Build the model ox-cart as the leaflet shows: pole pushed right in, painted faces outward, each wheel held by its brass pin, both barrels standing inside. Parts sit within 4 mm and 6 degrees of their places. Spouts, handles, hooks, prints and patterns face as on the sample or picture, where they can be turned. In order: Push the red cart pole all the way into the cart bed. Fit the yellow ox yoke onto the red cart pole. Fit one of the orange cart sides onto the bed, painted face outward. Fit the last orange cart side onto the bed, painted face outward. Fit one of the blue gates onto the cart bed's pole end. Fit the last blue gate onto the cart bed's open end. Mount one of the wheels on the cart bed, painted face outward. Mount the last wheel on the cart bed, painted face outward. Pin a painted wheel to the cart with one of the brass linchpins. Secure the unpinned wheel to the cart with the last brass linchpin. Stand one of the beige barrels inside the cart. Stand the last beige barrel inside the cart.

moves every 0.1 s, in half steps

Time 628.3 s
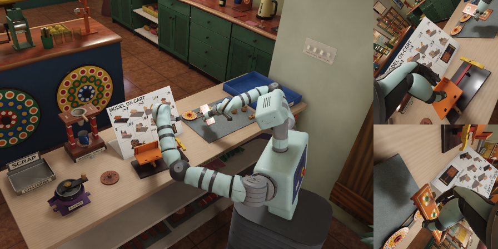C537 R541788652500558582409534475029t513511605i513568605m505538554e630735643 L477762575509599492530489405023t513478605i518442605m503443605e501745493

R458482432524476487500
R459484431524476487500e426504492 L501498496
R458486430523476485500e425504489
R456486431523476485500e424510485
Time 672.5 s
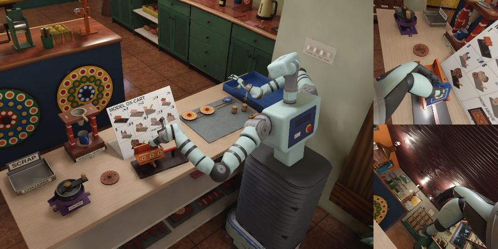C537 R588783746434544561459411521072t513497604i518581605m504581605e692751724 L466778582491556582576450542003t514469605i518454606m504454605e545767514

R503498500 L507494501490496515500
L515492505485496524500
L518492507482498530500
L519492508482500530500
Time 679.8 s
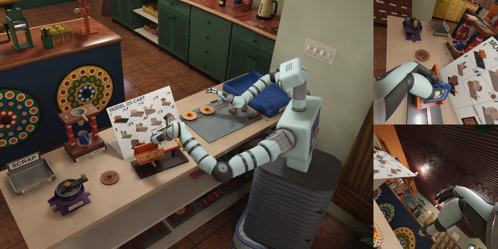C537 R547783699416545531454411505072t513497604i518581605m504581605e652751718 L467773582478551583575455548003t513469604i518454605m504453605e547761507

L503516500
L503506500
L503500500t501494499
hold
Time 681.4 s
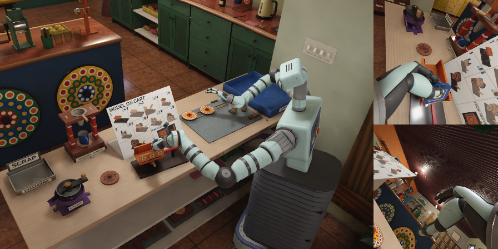C537 R547783699416545531454411505072t513497604i518581605m504581605e652751718 L469778578481544588574447542003t513469605i518454605m504454605e551763502

L502498504
L500496506
hold
L500496503
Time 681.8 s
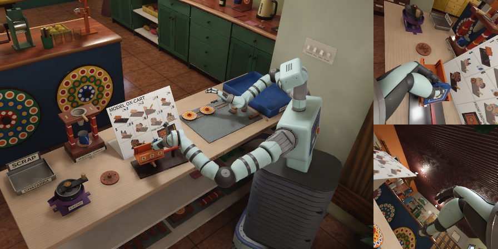C537 R547783699416545531454411505072t513497604i518581605m504581605e652751718 L469778579481544588574447542003t514469605i518454606m504454605e550763503

L502494501
L503490500
L502486501
L497486510494500498500
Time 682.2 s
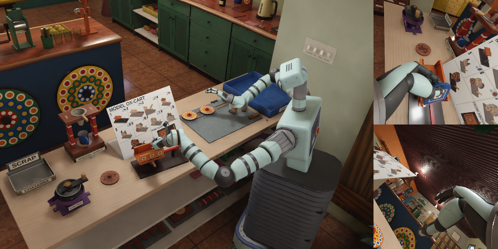C537 R547783699416545531454411504072t513497604i518581605m504581605e652751718 L468777579481544588574447542003t514469605i518454605m504454605e550763504

L492488519491500495500
L495492515
L500496506497500500500
hold
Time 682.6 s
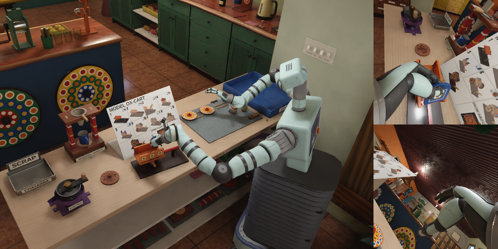C537 R547783699416545531454411505072t513497604i518581605m504581605e652751718 L467776582482548586573448545003t514469605i518454605m504454605e547761508

L504494498500500500500
hold
L504498498502500501500
L510500485506502505500
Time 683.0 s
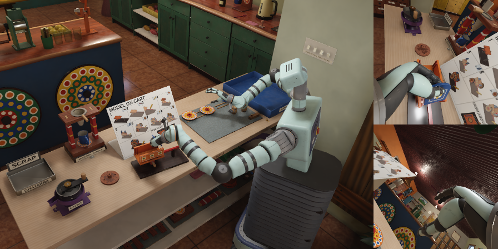C537 R547783699416545531454411505072t513497604i518581605m504581605e652751718 L467776582482548586573448544003t514469605i518454605m504454605e548761507

L516502472509504511500
L514504478t500493498
L508504491503502503500
L503504500
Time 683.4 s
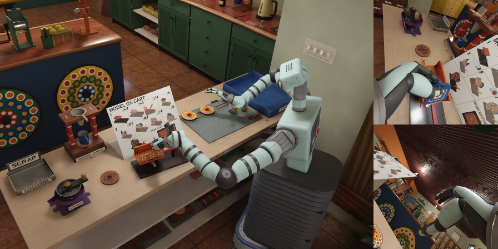C537 R547783699416545531454411504072t513497604i518581605m504581605e652751718 L469777578482543588576449541003t514469605i518454606m504454605e551763502

L500504503
L500500503
L502498504
L502498504
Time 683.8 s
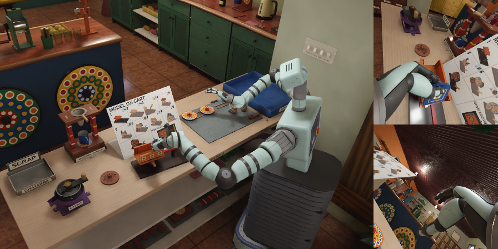C537 R547783699416545531454411505072t513497604i518581605m504581605e652751718 L469778579482543589576449540003t514469605i518454606m504454605e551764502

L502496504
hold
L502494501
L502488501
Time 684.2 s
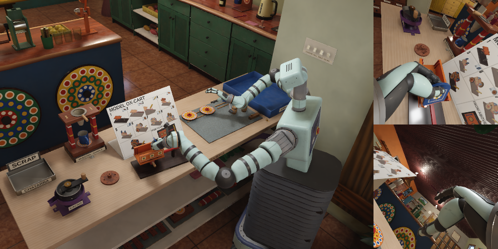C537 R547783699416545531454411505072t513497604i518581605m504581605e652751718 L469778579482543588576449540003t514469605i518454606m504454605e551764503

L502484501
L497486510494500498500
L492490519491500495500
L495494515
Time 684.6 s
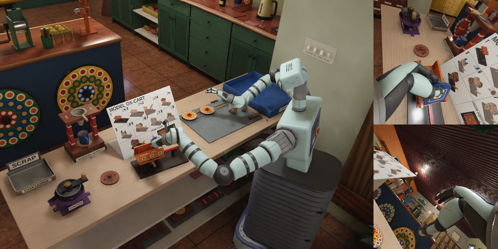C537 R547783699416545531454411504072t513497604i518581605m504581605e652751718 L467776581483546587575449542003t514469605i518454606m504454605e548762506

L500496506497498500500
L503494500
L503494497500500500500
hold
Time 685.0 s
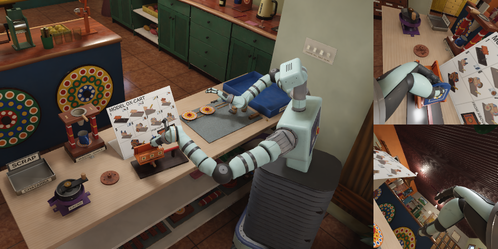C537 R547783699416545531454411505072t513497604i518581605m504581605e652751718 L467776582482547586575449543003t514469605i518454606m504454605e548762507

hold
L503500503
L503502503500500503500
L503504500
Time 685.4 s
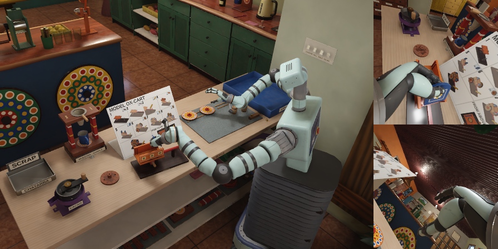C537 R547783699416545531454411505072t513497604i518581605m504581605e652751718 L467776582482547586575450543003t514469605i518454606m504454605e548762507

L504506498500500503500
L504506495505500504500t499493498
L504504495509500505500
L503500497505498504500
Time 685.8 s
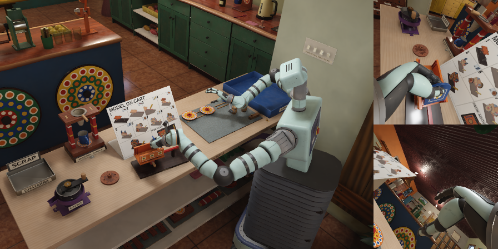C537 R547783699416545531454411505072t513497604i518581605m504581605e652751718 L467778582481544588577450541003t513469605i518454606m504454605e549764505

L503496497498496506500
L507494501490496515500
L513492506485496524500
L516492509484496528500
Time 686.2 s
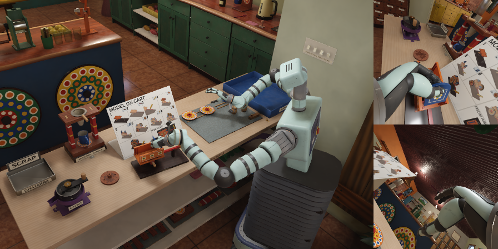C537 R547783699416545531454411505072t513497604i518581605m504581605e652751718 L468778582474547584580462546003t513469605i518454606m504454605e550765504

L516494509482498530500
L516494509482500530500
L518496507482500530500
L518496507484500531500
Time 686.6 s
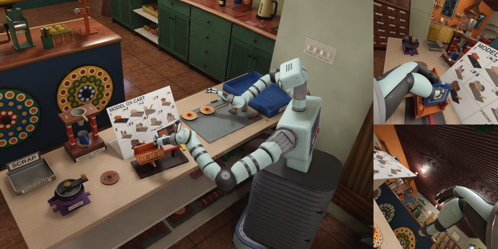C537 R547783699416545531454411505072t513497604i518581605m504581605e652751718 L471777583462550577585488550003t513469605i518454606m504454605e552768503

L516498509485500530500
L510500506491504516500
L504504501499508502500
L501502498
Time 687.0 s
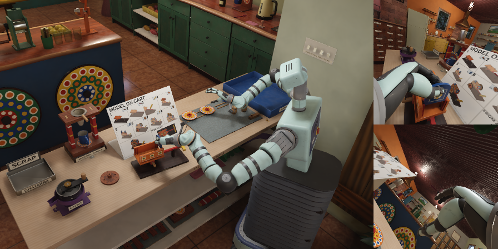C537 R547783699416545531454411505072t513497604i518581605m504581605e652751718 L473778585458550575588502548003t513469605i518454606m504454605e553771502

hold
hold
hold
L503506500
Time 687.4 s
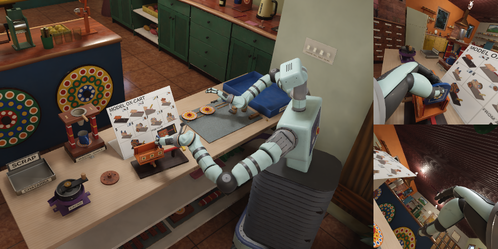C537 R547783699416545531454411505072t513497604i518581605m504581605e652751718 L473778585458550576588502548003t513469605i518454606m504454605e553770502

L503516500
L502522501
L502526501
L503526500500498503500e502516504
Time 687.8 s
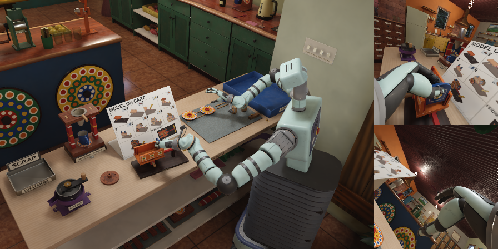C537 R547783699416545531454411505072t513497604i518581605m504581605e652751718 L472784585458550576588502548003t513469605i518454606m504454605e554774503

L503524500
L503516503
L502508501
hold
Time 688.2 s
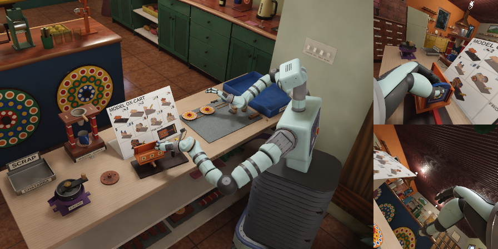C537 R547783699416545531454411505072t513497604i518581605m504581605e652751718 L472788585457550575587502548003t513469605i518454606m504454605e555776503

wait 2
Lt500495498i499503499m500502499
Lt500498500i500501500m500501500
Lt500501500i500499500m500499500
Lt500501500i500499500m500498500
L503498500t500502500i500498500m500498500
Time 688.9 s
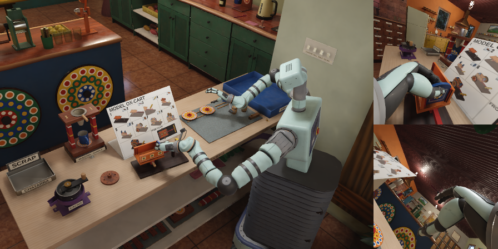C537 R547783699416545531454411505072t513497604i518581605m504581605e652751718 L472788585457550575587502548005t514470605i518452606m504452605e555776503

Lt500502500i500497500m500497500
Lt500505500i500494500m500494500
Lt499504500m500495500
hold
